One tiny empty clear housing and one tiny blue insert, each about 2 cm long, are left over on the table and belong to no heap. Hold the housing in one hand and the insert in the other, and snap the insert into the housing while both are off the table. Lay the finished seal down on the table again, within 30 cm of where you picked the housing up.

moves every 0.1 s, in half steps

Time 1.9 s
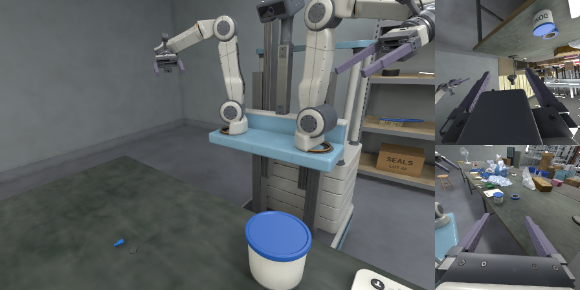C521 R457506462526532409403503474080e510470503 L573508382412547491511501401080e582470444

hold
R499502494 L485504497495502498500
R499504485 L460512489488506495500
R499510473503500501500 L425524478477510491500
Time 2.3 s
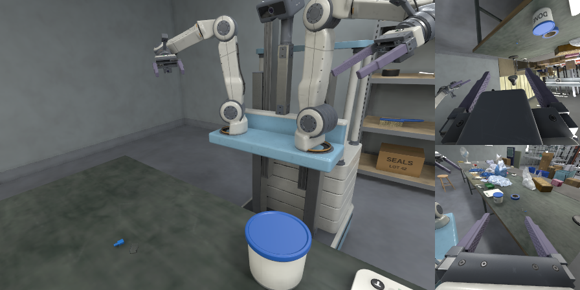C521 R457507461526532409404503474080e510470503 L569509381413548491509497400080e582470445

R498514462 L394536470468516487500
R498516454504502500500 L375544464461518486500
R499518451504502500500 L365548462458522484500
R499518451505502502500 L364548461457522482500
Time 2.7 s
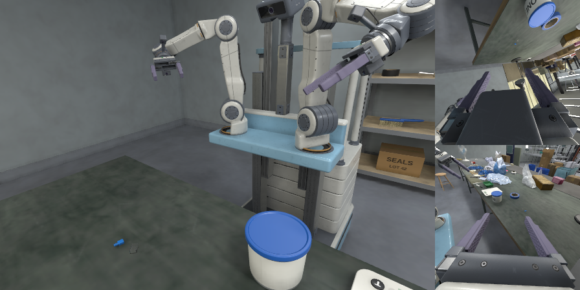C521 R457510453525534409403503475080e511470502 L548517375416554489496475403080e581470451

R499518451 L362548461456524480495
R496518450505500502500 L362550461454524481500
R496518450 L362552461454526481495
R496520450504502500500 L364554461453528479500
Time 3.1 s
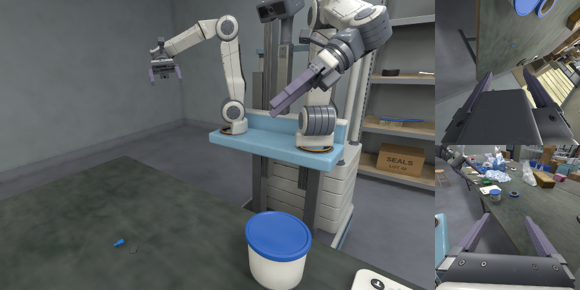C521 R456513444525537410403503475080e511470502 L524526368421560487478452415070e585470448

R499520451504502500500 L364554461452530478495
R499520451505502502500 L366556460451534476500
R499518451 L366558460453536475493
R496518450505502502500 L366560460452538473500
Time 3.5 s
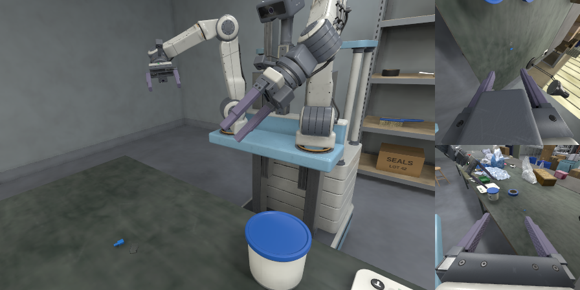C521 R456516435524539411403503475080e510470501 L501535361428568485454437438058e581470435

R497520452 L367562461449540472493
R497520452505502502500 L367564461448544471500
R499520451 L369568460448548469494
R498520449505500502500 L371570461448552466500
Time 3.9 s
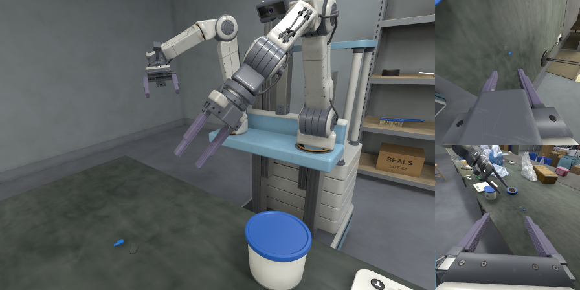C521 R456520427523542412403503476080e509470501 L479547355436575481430434474045e567474421

R497520452505500502496 L377570463449556463496
R497520452505500502500 L385570466451558462500
R497520452504502500495 L395572467451558462500
R499520451504502500500 L406572470454560463500
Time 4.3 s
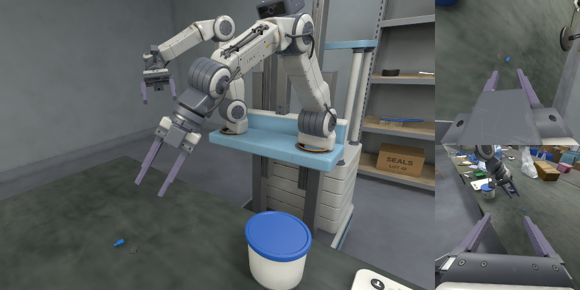C521 R455524418522545414403504477075e506470499 L459559349448582479415451518041e548485409

R499520451505502502500 L415570472455562462500
R497520452505502502500 L424568476460562462500
R497520452505502502500 L434568478462564461500
R497520456505500502500 L448562482467560463500
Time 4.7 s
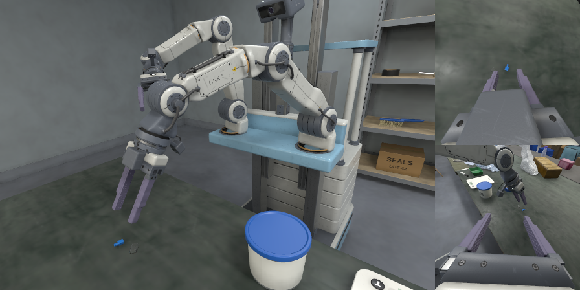C521 R455527409521548415403503478075e503471496 L446571345459588476422480559041e533501403

R499518460505500502497 L460554487472554467500
R499514469 L472540490478542475500
R500510478 L481528494484530483500
L491516496493518490500
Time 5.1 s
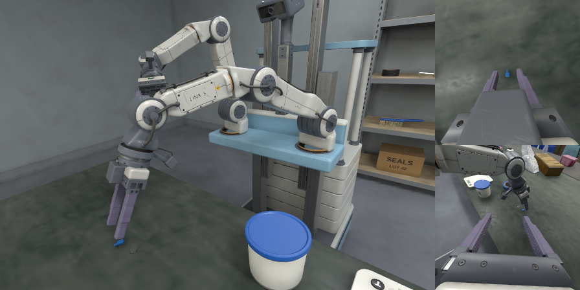C521 R455530404521550416403503478072e500471493 L441578343466591474437499578041e524514400

hold
L500502500499502498500
R500500500
L500500500
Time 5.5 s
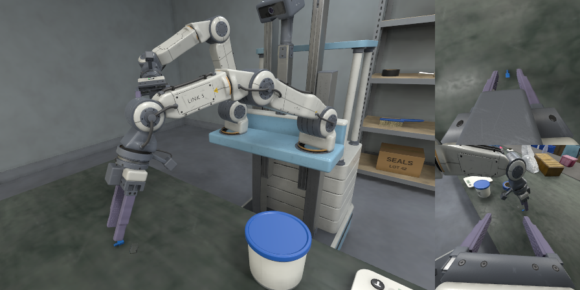C521 R455530404521550416403503478072e500471493 L441578343467591474439500579041e523515400

L500500500500500500495
L500506500
L503514501500500500493
L503522501
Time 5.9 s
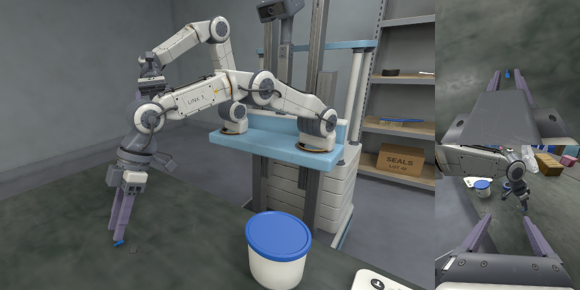C521 R455530404521550416403503478072e500471493 L441580343467591474439500579030e523516400

L503524501500500500497
L503524501
L503524501
L502520499
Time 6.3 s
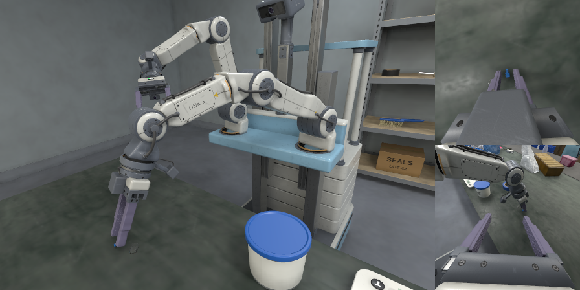C521 R455530404521550416403503478072e500471493 L442584343467591474439500579027e523516400

L502516499
L500510500
L500504500499500503497
hold
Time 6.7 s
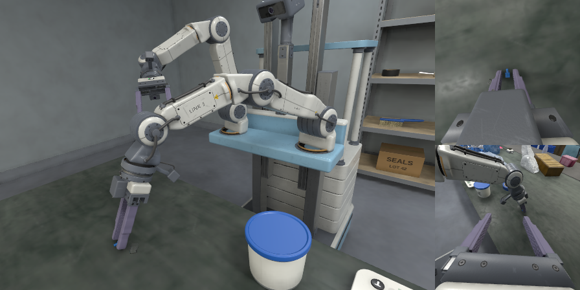C521 R455530404521550416403503478072e500471493 L442586343466590474439500579024e523516400

L500500500500500500500
hold
hold
hold
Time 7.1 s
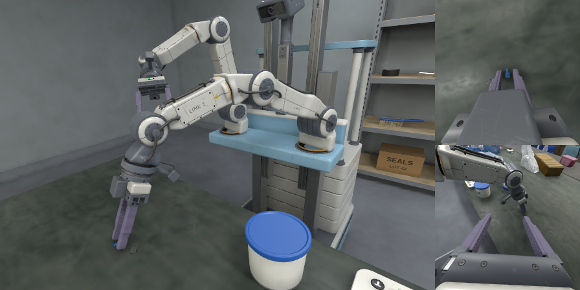C521 R455530404521550416403503478072e500471493 L442586343467591474439500579024e523516400

L500500500500500500476
hold
hold
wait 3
R500510475504502500500 L508486503
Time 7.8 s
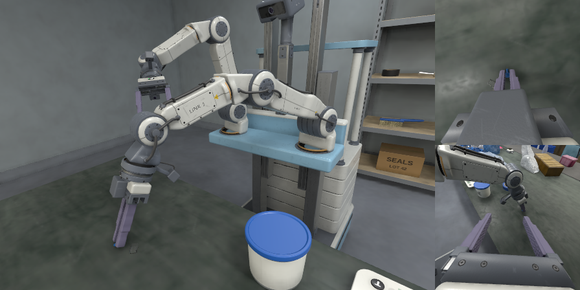C521 R455530404521550416403503478072e500471493 L442586343467591474439500579010e523516400

R499524446507502501500 L522472507
R496542410513502502500 L549460515
R495556387513504504495 L577462525
R494564372516504505500 L598472532
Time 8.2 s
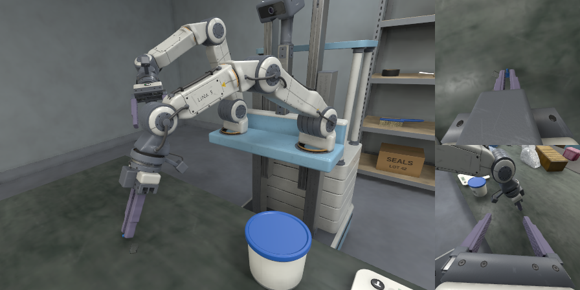C521 R454536391519555419402504479067e494474486 L449580345466590474439500579010e529505403

R495570369518504504491 L606484535
R494574368518504504500 L609498536
R493576370521506505490 L609510536
R494580372522506507500 L598520532
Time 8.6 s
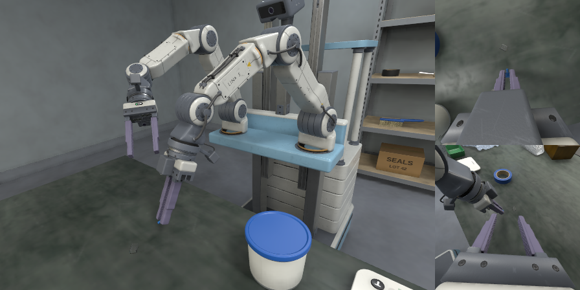C521 R453548369516564425402504482048e487482469 L467579351466590474439500579010e541490408

R493586375523508506492 L579528526
R492594382526508507500 L551530516
R493598391527508508500 L530530509
R493596409527508508500 L513522504
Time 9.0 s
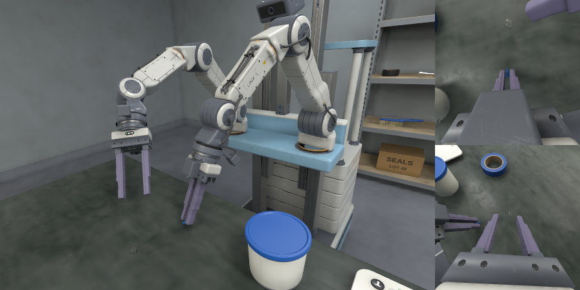C521 R452564348511576436401502486040e482497449 L478584355466590474439500579010e547486410

R494590429524508508500 L505518502
R496570453519506506500
R497550472513504504500
R498528488508502503500
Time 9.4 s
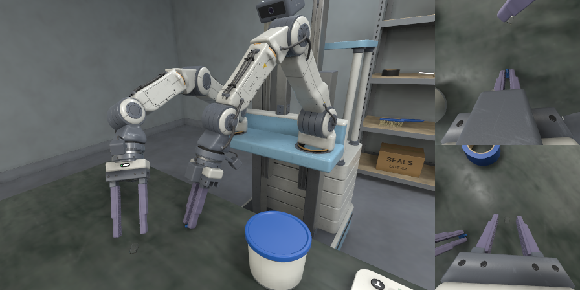C521 R451577338506584446401500489040e481514437 L478586355466591474439500579010e546486410

hold
hold
hold
hold
L500500500500500500515
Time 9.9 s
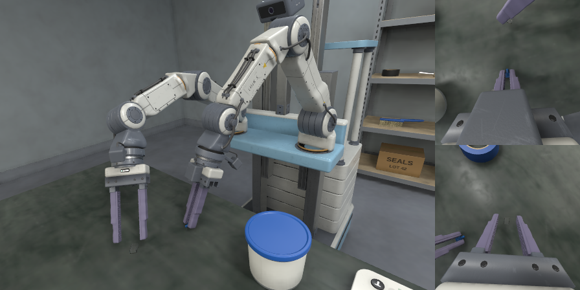C521 R451578337506585447401500490040e481516436 L478586355467591474439500579010e546486410

hold
hold
hold
R500504500500502500496 L500500500503500496500
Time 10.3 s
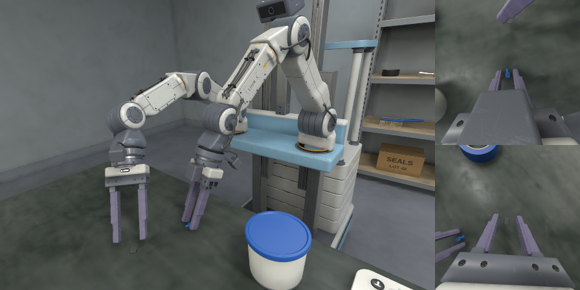C521 R451578337506585447401500490040e481516436 L478586355467591474439500579025e546486410

R499512498 L501498502510500488500
R501520497500502500494 L505498504517500477500
R502526499 L511498508524500467500
R502526499500500500497 L515502510528500463500
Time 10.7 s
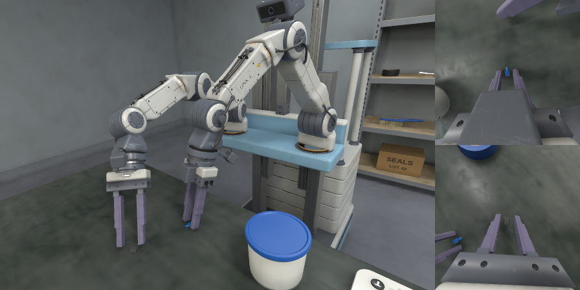C521 R451582337505585447400500491027e481517435 L479586356480597484439500579025e543489408

R500526500 L515506510530500462500
R500522500 L512508510525500466500
R500516500 L508506507518500475500
R500508500 L505504504512500485500
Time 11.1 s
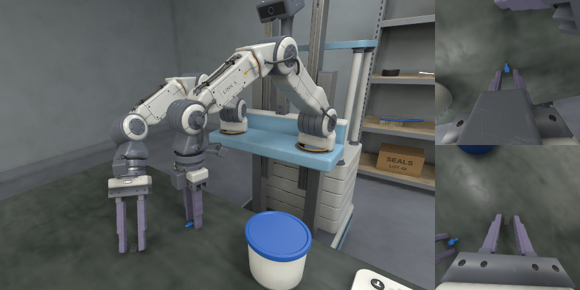C521 R451585337505585447400500491027e481518435 L481586357498600498439500579025e537497402

hold
R500506500500500500497
hold
R503506501502500499500
hold
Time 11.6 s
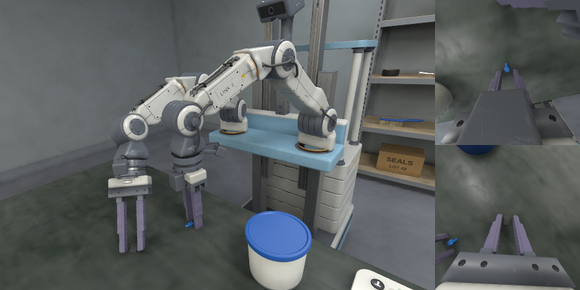C521 R451585337505584447400500491024e481517435 L481587357500600500439500579025e535500401

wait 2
R503504501
R505502502
R505504502
hold
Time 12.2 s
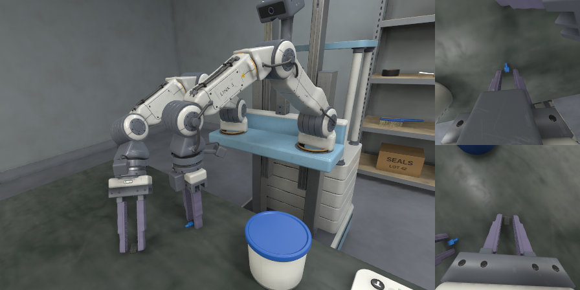C521 R451585337504585447400500491024e481517435 L481587357500600500439500579025e535500401

hold
hold
R503504501502498499500
hold
hold
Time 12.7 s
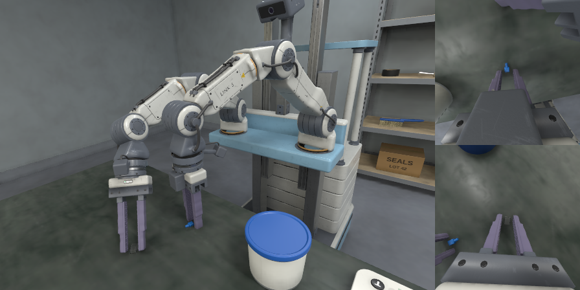C521 R451585337505585447400500490024e481518435 L481587357500600500439500579025e535499401

hold
hold
R503504501501500497476 L500502500500500500475
hold
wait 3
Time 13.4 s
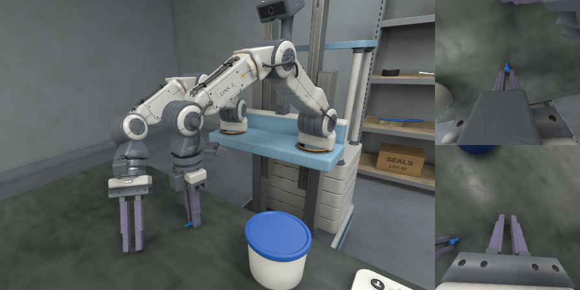C521 R451585337505585447400500490013e481518435 L481587357500600500439500579010e535499401

hold
R503486501500502496500 L500484500501500502500
R505464504496506493500 L501464502505498504500
R506426515490516485500 L505430506510496511500
R511400530483524477500 L510406515516496518500
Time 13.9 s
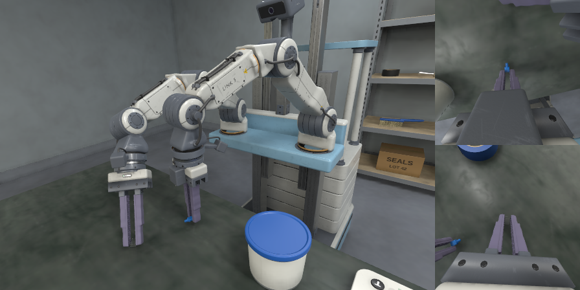C521 R452580338507583445400504494013e481514437 L482582358497600502438497579010e537498402

R517388550477532465500 L518390526526494529500
R525388566472536456500 L523386535536492538500
R530398575468538447500 L525396543545492547500
R535410579466538439500 L521410545550492553500
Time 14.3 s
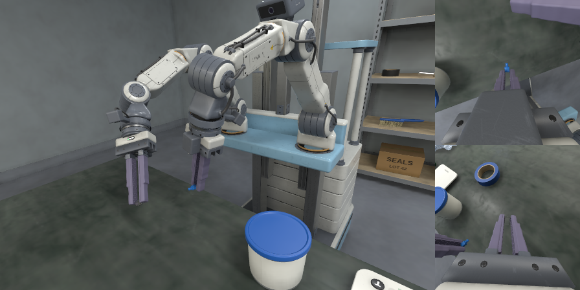C521 R456561348513571431405528511013e484494452 L485563363477595520439470573010e549488403

R535426576466536434500 L517426545554492555500
R537434571466534430500 L513436543555494557500
R537444562465530428500 L508444541557494556500
R535450554465526426500 L503450539557494556500
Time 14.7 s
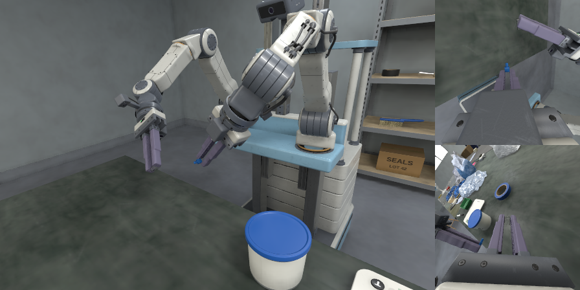C521 R463549360521548415428566519013e487483466 L488551371447571546453430554010e559485401

R534456543467520425500 L497454538558494555500
R532460535469516424500 L494456535556496554500
R530468527473510426500 L489460531554496551500
R529476521475506432500 L484464526551498546500
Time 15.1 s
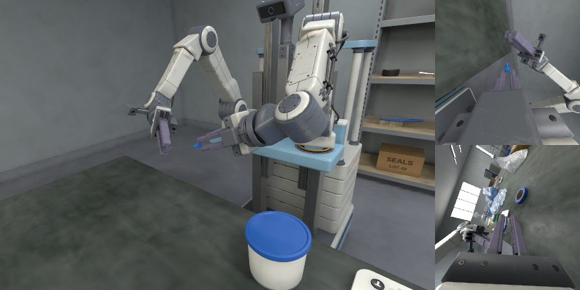C521 R469542367527520406466594510013e487481470 L487543377428532562479406525010e561488395

R526482511481502442500 L478474518545498538500
R524486508487500453500 L476482510536498531500
R522492507492500468500 L475488504524500519500
R517498507494500480500 L478494498513500511500
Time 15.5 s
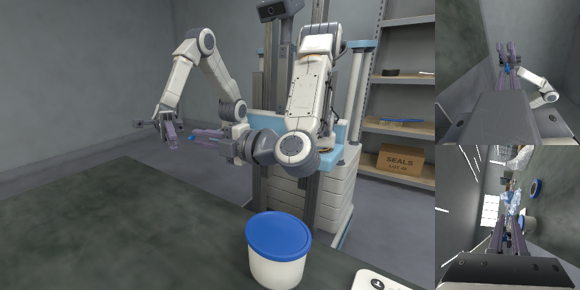C521 R473539369529502404496600501013e485483467 L483539379424503565498400502010e558493390

R512498505
hold
hold
hold
